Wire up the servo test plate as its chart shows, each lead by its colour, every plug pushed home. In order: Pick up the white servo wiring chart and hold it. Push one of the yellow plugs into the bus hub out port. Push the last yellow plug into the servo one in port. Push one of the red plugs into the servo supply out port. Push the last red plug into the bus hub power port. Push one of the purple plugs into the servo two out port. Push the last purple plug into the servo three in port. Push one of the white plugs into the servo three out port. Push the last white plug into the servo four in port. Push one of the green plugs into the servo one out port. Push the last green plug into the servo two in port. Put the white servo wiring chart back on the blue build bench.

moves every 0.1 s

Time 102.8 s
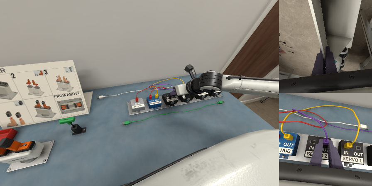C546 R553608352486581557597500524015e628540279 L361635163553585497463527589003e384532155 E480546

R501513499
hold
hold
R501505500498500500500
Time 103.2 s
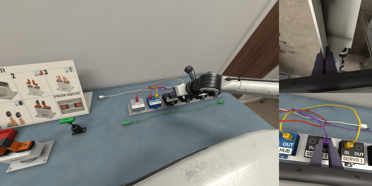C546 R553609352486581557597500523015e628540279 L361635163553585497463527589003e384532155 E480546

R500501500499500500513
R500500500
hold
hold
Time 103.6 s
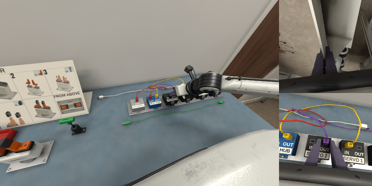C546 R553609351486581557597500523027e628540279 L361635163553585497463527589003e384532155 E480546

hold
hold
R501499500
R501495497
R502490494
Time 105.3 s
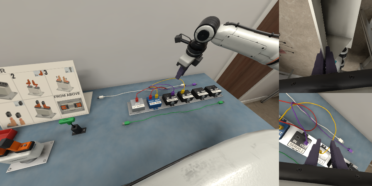C546 R560584365505595532571474565028e615534297 L361635163553585497463527589003e384532155 E480546

R511496515494488487500
R512498514494488487500
R513499513493488487500e484492513
R513500512493488487500
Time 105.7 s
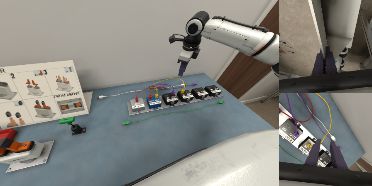C546 R564583371517595524555470578028e607531304 L361635163553585497463527589003e384532155 E480546

R514500511494488488500
R515501510493488488500
R515500510493488487500
R514501509494488487500
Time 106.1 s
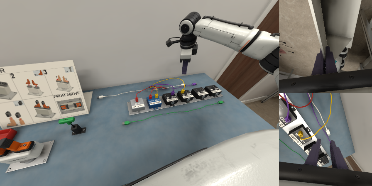C546 R572583376533593518530472591028e601529309 L361635163553585497463527589003e384532155 E480546

R515503508494488487500
R515506508493488487500
R514509507493488487500
R514511506493488487500
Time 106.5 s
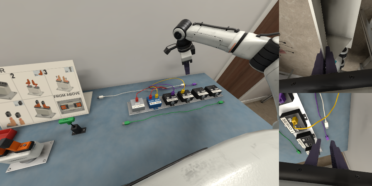C546 R578586379548587516507478597028e596529312 L361635163553585497463527589003e384532155 E480546

R514511506493488488500
R514511506493488488500
R513511505493488488500
R512509504494488488500
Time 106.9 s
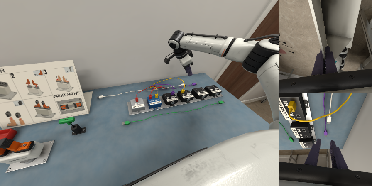C546 R584591382560578516486490599028e593531314 L361635163553585497463527589003e384532155 E480546

R510505504495489489500
R508503503495491491500
R506502502496493494500
R504501501497496496500
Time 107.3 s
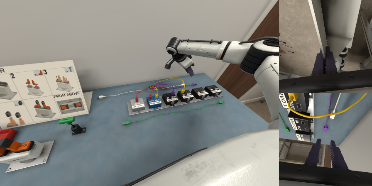C546 R587592383567572519473500596028e592532314 L361635163553585497463527589003e384532155 E480546

R502500500499498498500e498496501
R501500500500499499500
R500500500
hold
R501501501
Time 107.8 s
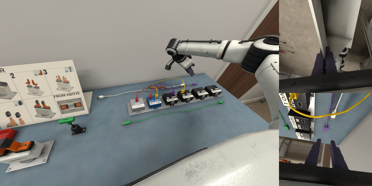C546 R588592383568571520471501596028e591531314 L361634163553585497463527589003e384532155 E480546

R508502502
R517503505
R530508508
R537514511
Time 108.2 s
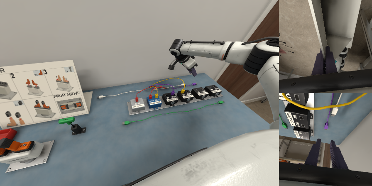C546 R595594385568571520472501596028e594532313 L361634163553585497463527589003e384532155 E480546

R532523509
R521532506
R513537504
R507539502
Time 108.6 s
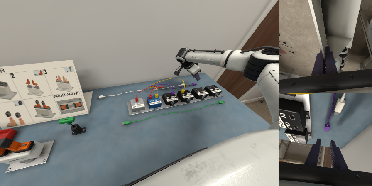C546 R606607388568571519472501596028e596538312 L361634163553585497463527589003e384532155 E480546

R504534501
R501526501e493509504
R500517500
R500510500
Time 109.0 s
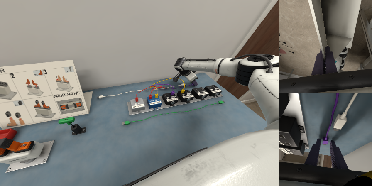C546 R607619388568571520472501596028e593543313 L361634163553585497463527589003e384532155 E480546

hold
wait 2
R500502500500500500472
hold
hold
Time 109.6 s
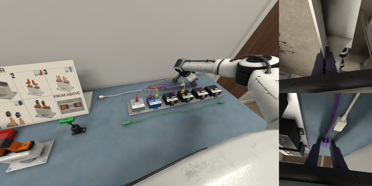C546 R607620388568570520472500596027e593543314 L361635163553585497463527589003e384532155 E480546

hold
hold
R500502500500500501500
hold
hold
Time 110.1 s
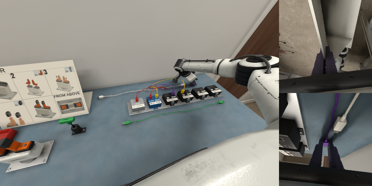C546 R607620388568570520472500596015e593543314 L361635163553585497463527589003e384532155 E480546

R497497499
R493491498
R490482496500501501500
R489475493501502502500
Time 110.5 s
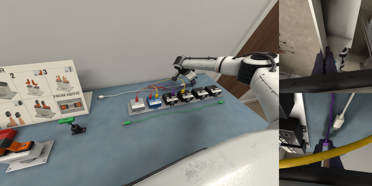C546 R603614387567571520473499596015e594541313 L361634163553585497463527589003e384532155 E480546

R490467491502504504500
R493461488503506507500
R498460485505508509500
R502463484506510511500e523483483
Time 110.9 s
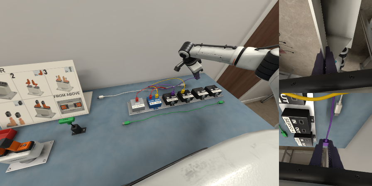C546 R601597381560577519482490598015e602535309 L361634163553585497463527589003e384532155 E480546

R504469484507511513500
R504475485507512513500
R504480487507512513500
R504485488507512513500
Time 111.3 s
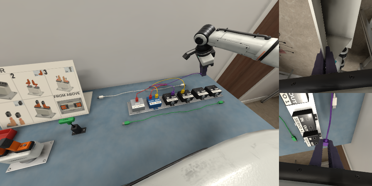C546 R602587375549585519501478598015e611531301 L361635163553585497463527589003e384532155 E480546

R504489488507511513500
R503491489508511513500
R503494491508511513500
R503497492507511513500
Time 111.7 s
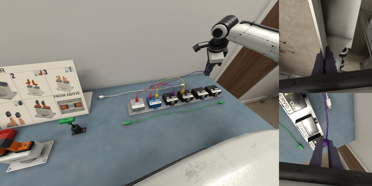C546 R604583370532592523525468591015e619532292 L361635163553585497463527589003e384532155 E480546

R503498493507511514500
R503499495507511514500
R503500496507511513500
R504501496508511513500
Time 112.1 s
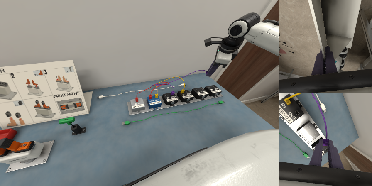C546 R605583368518594529547466581015e625534283 L361635163553585497463527589003e384532155 E480546

R504501497508511513500
R505500497508511514500
R506501498507511513500
R507503499507511513500
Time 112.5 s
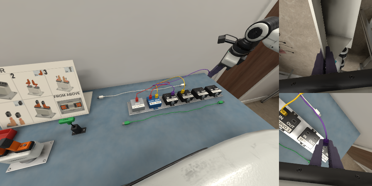C546 R607583367504592538567469568015e630537273 L361635163553585497463527589003e384532155 E480546

R507505500508511513500
R509507500508511513500
R510510501508511514500
R511512502508511514500e505510476
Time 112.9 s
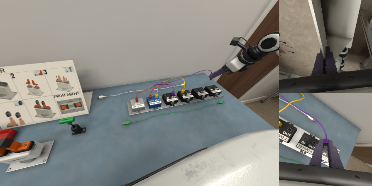C546 R611587367493587549583477551015e634540263 L361635163553585497463527589003e384532155 E480546

R512512501508511513500e504511477
R513512501508511513500
R514511501508511513500
R515511502507510512500
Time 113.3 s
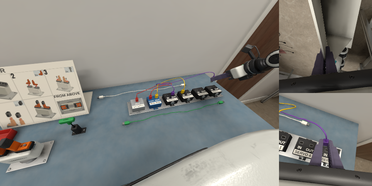C546 R617592368486578561594490534015e635544253 L361635163553585497463527589003e384532155 E480546

R514513501506509511500
R512515501505507509500
R509516501504505506500
R505516500503503503500
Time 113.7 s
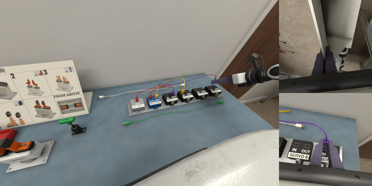C546 R621598368483572567597499525015e635547248 L361635163553585497463527589003e384532155 E480546

R503515500
R501511500
R500506500
hold
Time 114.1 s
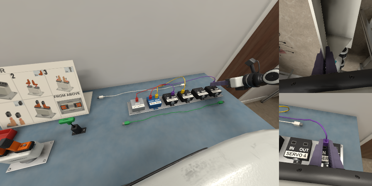C546 R622603368483571569597500524015e635547247 L361635163553585497463527589003e384532155 E480546

hold
hold
hold
hold
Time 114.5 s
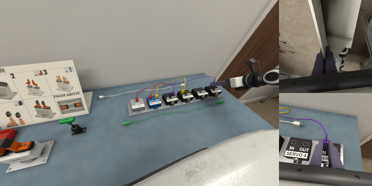C546 R622603368483571568597500524015e635547247 L361635163553585497463527589003e384532155 E480546

hold
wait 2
R500501500
R500503500
R501505499500501500500
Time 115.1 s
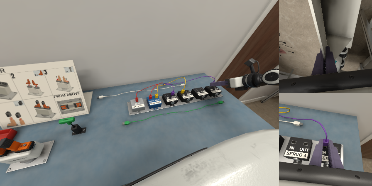C546 R622603368483571568597500524015e635547247 L361635163553585497463527589003e384532155 E480546

R501505500
R500505500e500503500
R500506500e500503500
R500506500e500501500
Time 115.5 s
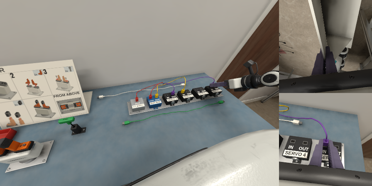C546 R622605368484571569597500523015e635547247 L361634163553585497463527589003e384532155 E480546

R500506500e500500501
R500507500e500501501 Le498497502
R500509500
R501509500
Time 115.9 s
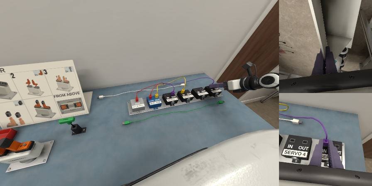C546 R622607368484570569597500523015e635548247 L361635163553585497463527589003e384531155 E480546

R501510500
R501512500
R500513500
R500514500
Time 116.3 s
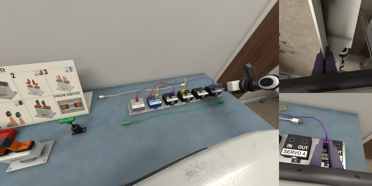C546 R622608368484570570597499523015e635548247 L361635163553585497463527589003e384531156 E480546

hold
hold
R500505500498500500500
R500501501499500500513
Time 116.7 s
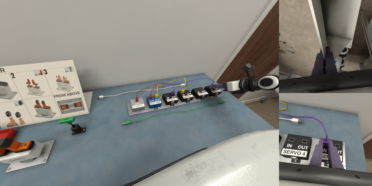C546 R622608368484570570597499523015e635548247 L361635163553585497463527589003e384531155 E480546

R500500501
hold
hold
hold
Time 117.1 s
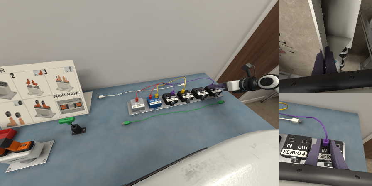C546 R622608368484570569597499523028e635547247 L361634163553585497463527589003e384531155 E480546

hold
R500499499
R501497497
R502495494
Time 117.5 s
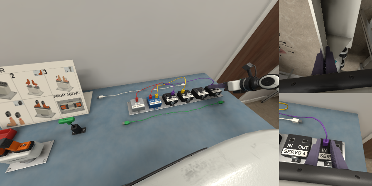C546 R622607367484570569597499523028e635548246 L361634163553585497463527589003e384531155 E480546

R501490491500499499500
R498484488499498498500
R493480487497497496500
R488477488496495494500
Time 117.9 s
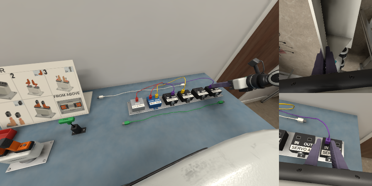C546 R620599362485573567596495527028e635547242 L361634163553585497463527589003e384531155 E480546

R482477492494492491500e501495505
R477478497492491489500e501493517
R474480500492490488500e500492526
R474482501492489488500
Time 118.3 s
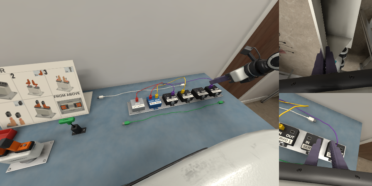C546 R610590360490582557590483541028e635544248 L361635163553585497463527589003e384531155 E480546

R476485501491489487500
R477487501491489487500
R478489501492489487500
R479491501492490487500
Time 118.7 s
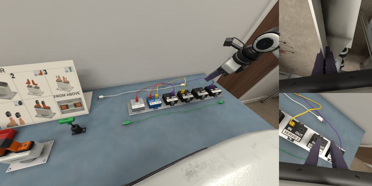C546 R600584360498589545577472558028e634540262 L361635163553585497463527589003e384531155 E480546

R480494501491490487500
R481497502491489487500
R483498503492489487500
R484499503492490487500
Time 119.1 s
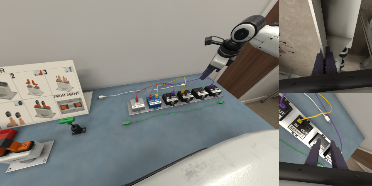C546 R592582361511594533560467573028e628536277 L361635163553585497463527589003e384531155 E480546

R484500504491490487500
R485501505491489487500
R486501505492489487500
R486501506492490487500
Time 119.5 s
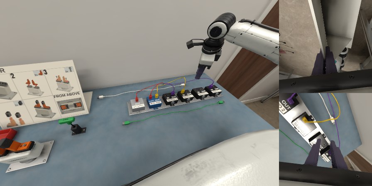C546 R585583363525594524540468586028e620533291 L361635163553585497463527589003e384531155 E480546

R487501507492490487500
R487502508492489487500e475491525
R487505510492489487500
R486507511492490488500
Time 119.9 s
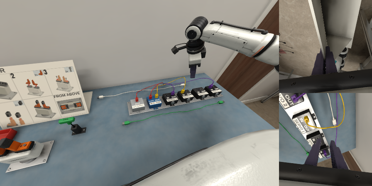C546 R579584367540590517519474595028e608530303 L361635163553585497463527589003e384531155 E480546

R486511512492490488500
R486512513492489487500
R486512514492489487500
R486510515492489487500
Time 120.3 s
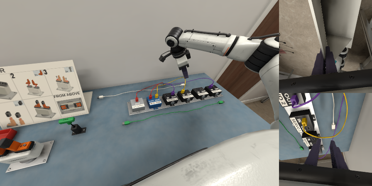C546 R574589372553584514501483599028e594530313 L361635163553585497463527589003e384531155 E480546

R486508516493489487500
R485506517493490488500
R487505515494491490500
R490503512496493492500
